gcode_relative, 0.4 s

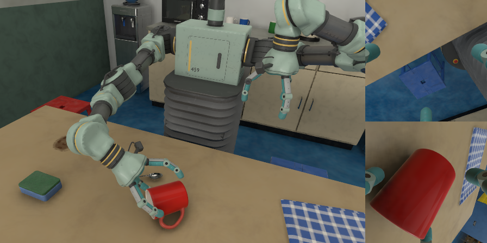R 624 52 802, -18 75 -63, 37 65 66, 110, tips 0 -65 147, 54 31 147, -53 31 147. L 369 263 1002, 0 0 -100, 0 -100 0, 123, tips 0 69 147, 61 -35 147, -60 -35 147. Camera 1044 238 1301, -81 -28 -52, -35 93 5

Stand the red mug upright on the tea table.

T1 G91 G1 X1.9 Y2.5 Z-7.1 A0.0 B0.0 C0.0 S96.2
T1 M100 (thumb) 0.0 9.1 0.0
T1 M100 (index) -10.3 -5.8 0.3
T1 M100 (middle) 9.5 -5.8 0.3
T2 G91 G1 X0.0 Y0.0 Z0.0 A0.0 B0.0 C0.0 S110.3
T2 M100 (thumb) 0.0 -2.4 0.1
T2 M100 (index) -5.2 3.0 0.4
T2 M100 (middle) 5.8 2.2 0.0
